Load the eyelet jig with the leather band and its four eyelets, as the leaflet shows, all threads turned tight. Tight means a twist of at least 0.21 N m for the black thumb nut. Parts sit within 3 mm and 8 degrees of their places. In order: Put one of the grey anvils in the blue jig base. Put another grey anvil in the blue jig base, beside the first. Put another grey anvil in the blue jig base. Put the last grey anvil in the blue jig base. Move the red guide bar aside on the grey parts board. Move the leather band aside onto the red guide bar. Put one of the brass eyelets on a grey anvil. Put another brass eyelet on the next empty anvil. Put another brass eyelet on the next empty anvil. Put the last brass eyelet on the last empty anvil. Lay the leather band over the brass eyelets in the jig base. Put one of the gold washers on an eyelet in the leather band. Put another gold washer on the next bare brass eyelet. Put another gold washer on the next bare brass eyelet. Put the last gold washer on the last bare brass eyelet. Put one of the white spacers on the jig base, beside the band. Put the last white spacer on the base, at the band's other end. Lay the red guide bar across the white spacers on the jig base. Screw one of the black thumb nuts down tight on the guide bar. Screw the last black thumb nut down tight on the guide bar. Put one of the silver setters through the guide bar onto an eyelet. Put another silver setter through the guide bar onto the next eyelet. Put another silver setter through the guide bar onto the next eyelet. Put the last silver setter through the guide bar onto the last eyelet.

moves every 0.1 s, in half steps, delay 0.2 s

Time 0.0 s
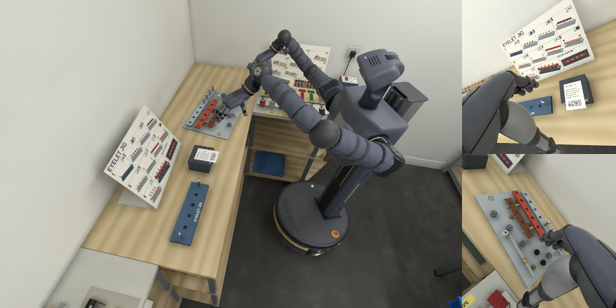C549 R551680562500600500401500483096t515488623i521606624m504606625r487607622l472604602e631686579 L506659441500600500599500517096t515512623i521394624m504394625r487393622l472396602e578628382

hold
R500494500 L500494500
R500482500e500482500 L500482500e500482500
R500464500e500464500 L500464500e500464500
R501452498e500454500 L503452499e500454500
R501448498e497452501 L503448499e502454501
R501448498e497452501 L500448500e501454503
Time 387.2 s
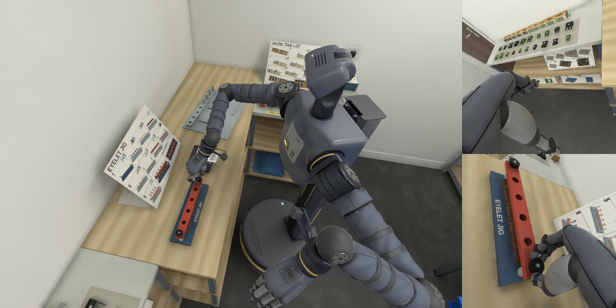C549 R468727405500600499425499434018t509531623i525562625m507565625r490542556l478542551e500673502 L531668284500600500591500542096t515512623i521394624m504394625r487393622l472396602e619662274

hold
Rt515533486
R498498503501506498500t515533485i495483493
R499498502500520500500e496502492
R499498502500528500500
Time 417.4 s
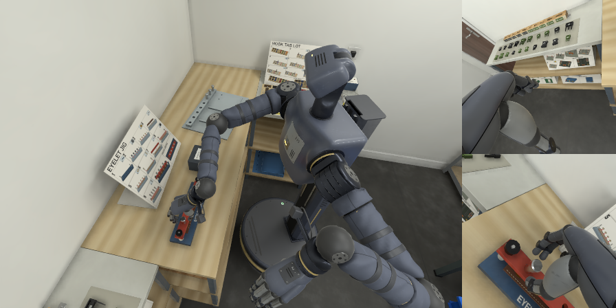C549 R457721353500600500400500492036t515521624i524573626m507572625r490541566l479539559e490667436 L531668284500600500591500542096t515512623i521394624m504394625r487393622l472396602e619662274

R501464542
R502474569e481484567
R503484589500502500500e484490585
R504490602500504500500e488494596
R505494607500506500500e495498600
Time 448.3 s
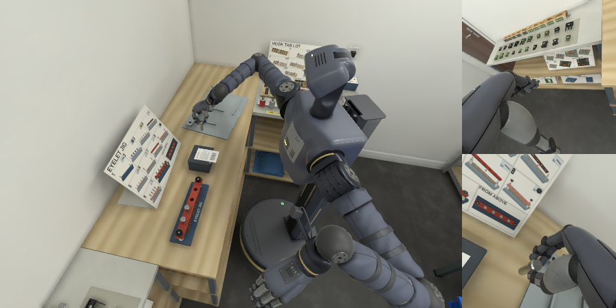C549 R466704471500600500403500522013t516532624i525560626m506559625r489543556l478542551e536652536 L531668284500600500591500542096t515512623i521394624m504394625r487393622l472396602e619662274

R495498386500490500500
R495498386500490500500
R497500387500490500500
R497500387500490500500e416516417
R497500387499490502500e423510410
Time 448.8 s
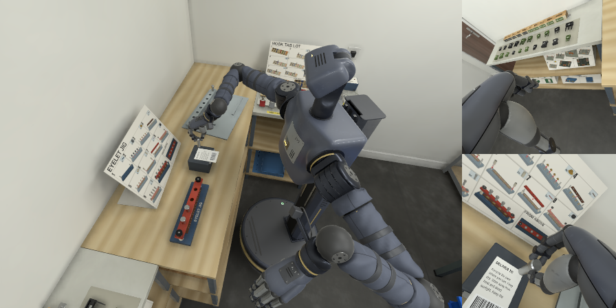C549 R465703444500600500401500514013t516532624i525560626m507560625r489543556l478542551e510658519 L531668284500600500591500542096t515512623i521394624m504394625r487393622l472396602e619662274

R494498387499490502500e431510405
R495498386500488500500e439512404
R497500387500488500500e447506399
R495500388498490499500
R496502391498492499500i495481492
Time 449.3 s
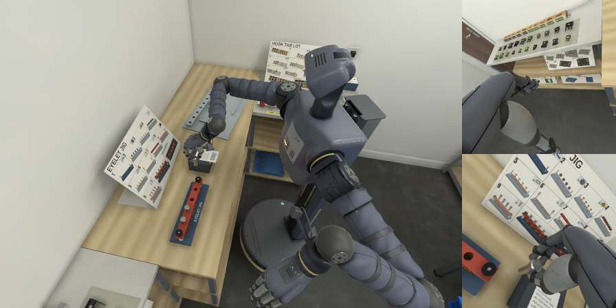C549 R464704413500600500400500504013t516532624i525560626m507560625r489543556l478542551e492661493 L531668284500600500591500542096t515512623i521394624m504394625r487393622l472396602e619662274

R497504394499494502500
R497508404499494502500
R497510418e489504423
R498516438e494502441
R499520456
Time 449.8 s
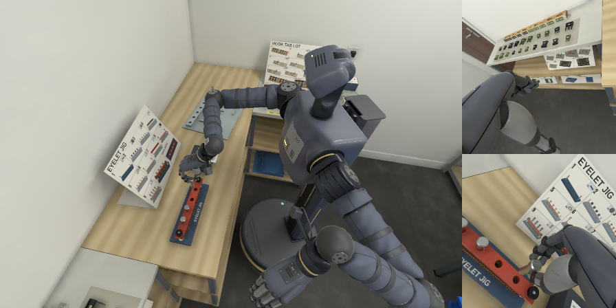C549 R463706385500600500400500499013t516532624i525560626m507559625r489543556l478542551e486663468 L531668284500600500591500542096t515512623i521394624m504394625r487393622l472396602e619662274

R500518476
R499510490
hold
Rm499494498
R502498501
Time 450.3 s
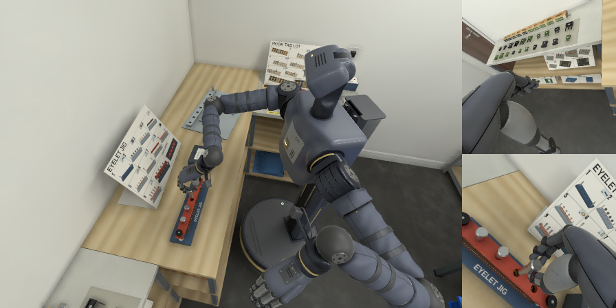C549 R462709380500600500400500499013t516532624i525560626m507559625r489543556l478542551e486664462 L531668284500600500591500542096t515512623i521394624m504394625r487393622l472396602e619662274

R502506501
R499520502
R498528503
R498526503
R499516502499500502500
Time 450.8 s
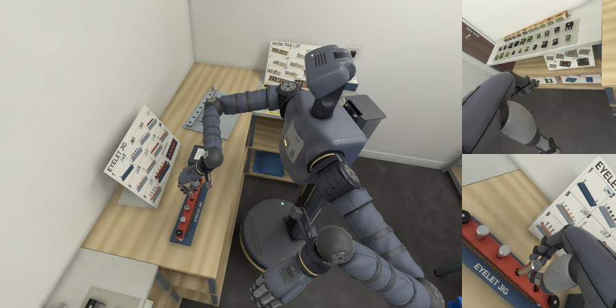C549 R462713380500600500400500499013t516532624i525560626m506559625r489543556l478542551e486666462 L531668284500600500591500542096t515512623i521394624m504394625r487393622l472396602e619662274

hold
hold
hold
R500502500
R500504500
R500506500
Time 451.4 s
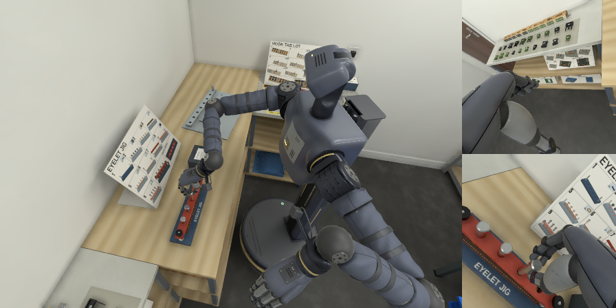C549 R462715380499600499400499499013t516532624i525560626m506559625r489543556l478542551e486668462 L531668284500600500591500542096t515512623i521394624m504394625r487393622l472396602e619662274

R500506500
R500506500
R500506500
R500504500
hold
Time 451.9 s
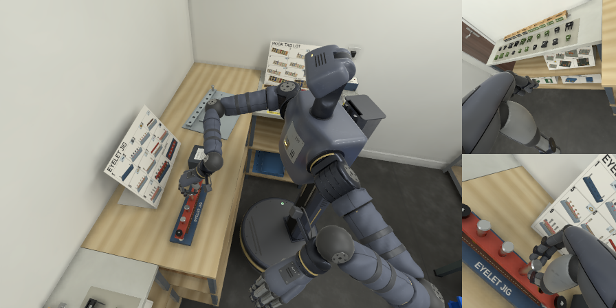C549 R462717380499600499400499499013t516532624i525560626m506559625r489543556l478542551e487669462 L531668284500600500591500542096t515512623i521394624m504394625r487393622l472396602e619662274

hold
R502508501
R502514501
R499516502
R499514502
R500512500
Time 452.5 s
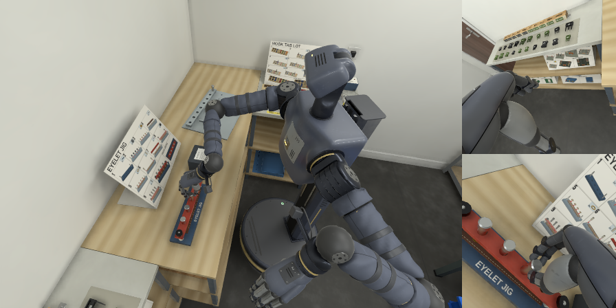C549 R462719380500600499400499499013t516532624i525560626m506559625r489543556l478542551e487670462 L531668284500600500591500542096t515512623i521394624m504394625r487393622l472396602e619662274

R500508500
R502506501
R502504501t505521493m501494498
Re498494499
hold
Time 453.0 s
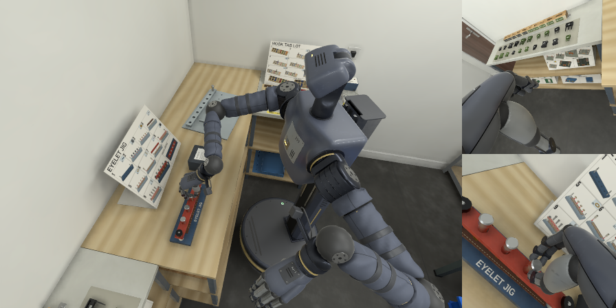C549 R462722380499600499400499499013t516532624i525560626m506559625r489543556l478542551e487672463 L531668284500600500591500542096t515512623i521394624m504394625r487393622l472396602e619662274

hold
Rt504523492m500496498
hold
R500502500t502512497i498491497m500498499
Rt501500500i500499500m500499500
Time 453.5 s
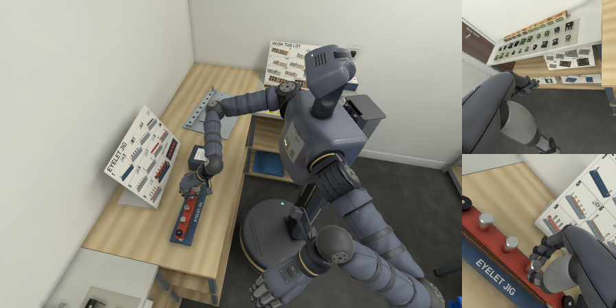C549 R462722380499600499400499499013t516531624i525560626m507559625r489543556l478542551e487671462 L531668284500600500591500542096t515512623i521394624m504394625r487393622l472396602e619662274

Rt500498500i500501500m500501500
Rt500497500i500503500m500503500
Rt500497500i500504500m500504500
Rt500493499i500509499m500509500r500499502l500499501
Rt500493499i499511499m500511500r501497503l501497503
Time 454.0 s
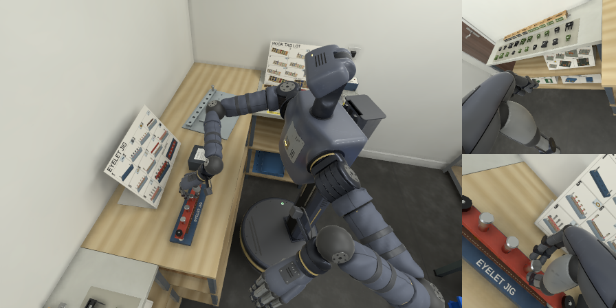C549 R462722380500600499400500499021t516527625i525564626m507563625r489543556l478542551e487671462 L531668284500600500591500542096t515512623i521394624m504394625r487393622l472396602e619662274

Rt499495500i499508500r500498506l500499504
Ri499504500m499504500r500499504l501499503
Rr500500503l501500506
Ri500499500r500500502
Rr500500502
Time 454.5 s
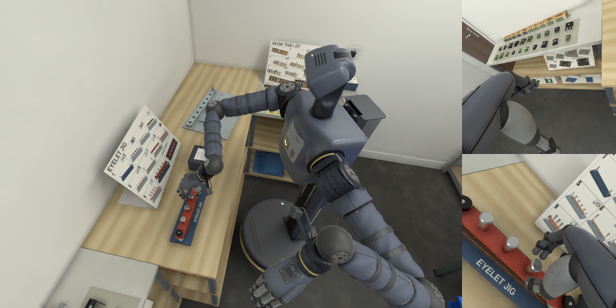C549 R462722380500600499400499499037t515521625i524573626m506573625r490540561l478540556e487671462 L531668284500600500591500542096t515512623i521394624m504394625r487393622l472396602e619662274

Rr500500502
Rr500500502
R500498500r500500502
R500496500r500500502
R501486503
R502474508
R501472527502500501500
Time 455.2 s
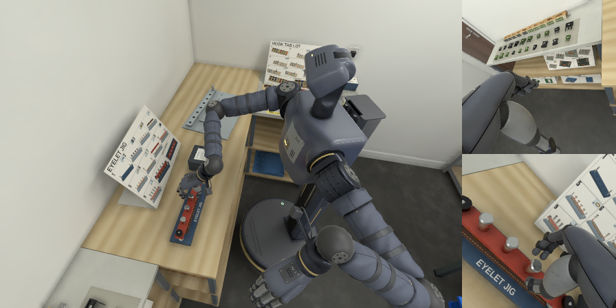C549 R462722380500600499400500499036t515521625i524572626m506573625r490540566l479540559e487670463 L531668284500600500591500542096t515512623i521394624m504394625r487393622l472396602e619662274

R502484554
R505494578500502500500e507492575
R506498595498506499500e515494592
R506500605500508500500e522492597
R507500611501510498500e530492599
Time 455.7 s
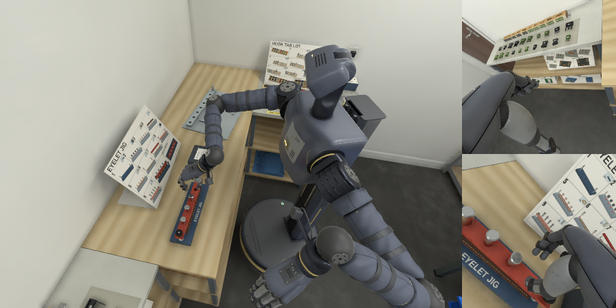C549 R463717393499600499400499500036t515521625i524572626m506573625r490540566l479540559e489668478 L531668284500600500591500542096t515512623i521394624m504394625r487393622l472396602e619662274

R507500611501512498500e536488597
R507500611501514498500
R506500613500516500500
R506500613500516500500
R506500613500514500500
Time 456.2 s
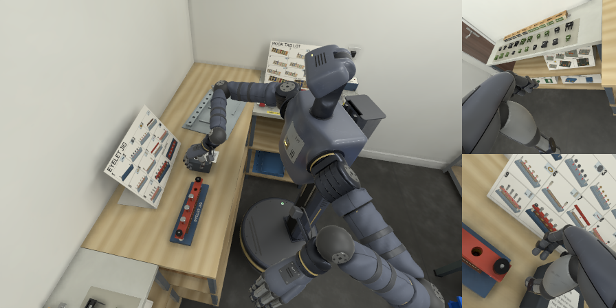C549 R465717423499600499401499510036t515521625i524572626m506573625r490540566l479540559e499665504 L531668284500600500591500542096t515512623i521394624m504394625r487393622l472396602e619662274

R507500611501514498500e570476583
R507500611501516498500e572470575
R507500611500516500500e580470571
R508500614500514500500
R508500614500514500500
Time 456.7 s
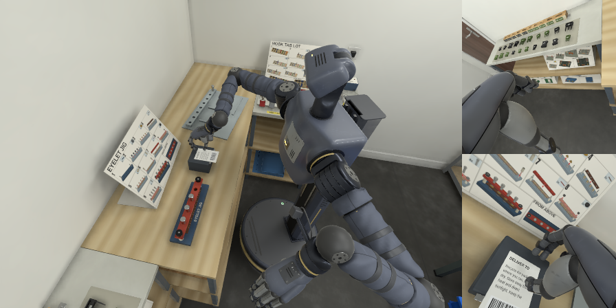C549 R466717456499600499403499526036t515521625i524572626m506573625r490540566l479540559e519659526 L531668284500600500591500542096t515512623i521394624m504394625r487393622l472396602e619662274

R506500613501514498500
R506500613501516498500
R505498612502516501500
R507500611502514501500
R509500612500514500500
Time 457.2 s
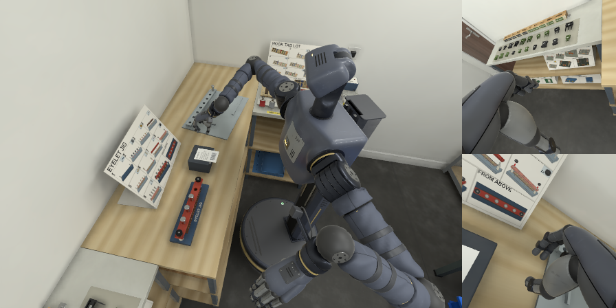C549 R468717486499600500408500539036t515521625i524572626m506573625r490540566l479540559e542651538 L531668284500600500591500542096t515512623i521394624m504394625r487393622l472396602e619662275

R506500613500516500500
R506500613500516500500
R507500611500514500500e553486507
R507498611500514500500
R506498613500516500500
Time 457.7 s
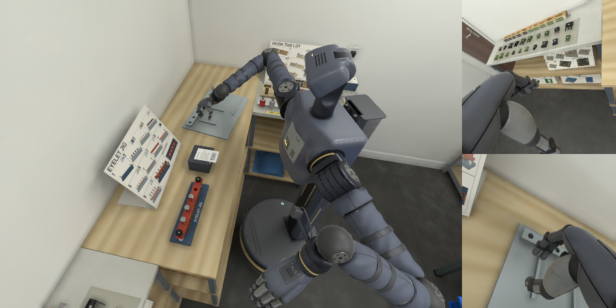C549 R470717517500600500414500551036t515521625i524572626m506573625r490540566l479540559e560644542 L531668284500600500591500542096t515512623i521394624m504394625r487393622l472396602e619662275

R508500614500516500500
R506500613502514501500
R506500613502514501500
R507500611500516500500
R507500611500516500500
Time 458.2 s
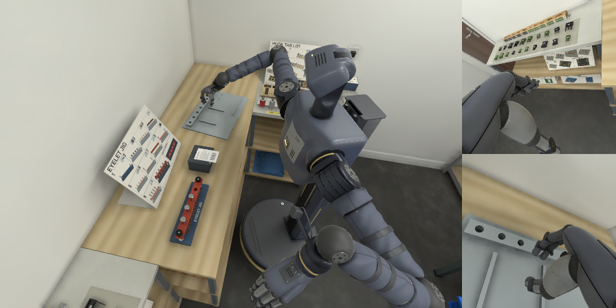C549 R472717544500600500421500561036t515521625i524572626m506573625r490540566l479540559e567641542 L531668284500600500591500542096t515512623i521394624m504394625r487393622l472396602e619662275

R506498613503514499500
R506498613503514499500
R507500611500516500500e484516502
R507500608500514500500
R506502605502510501500
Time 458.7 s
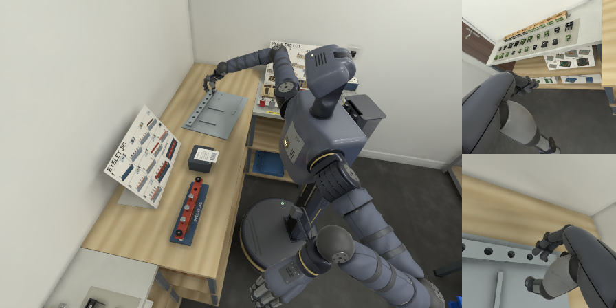C549 R474717577500600499431501573036t515521625i524572626m506573625r490540566l479540559e565642542 L531668284500600500591500542096t515512623i521394624m504394625r487393622l472396602e619662275

R506504595502508501500
R505502583
R504504565503502499500
R504508551
R502506533
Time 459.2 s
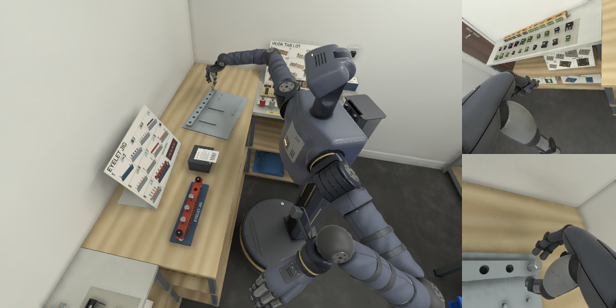C549 R475718601500600499436501577036t515521625i524572626m506573625r490540566l479540559e556646542 L531668284500600500591500542096t515512623i521394624m504394625r487393622l472396602e619662275

R500502514
hold
R500500500
hold
hold
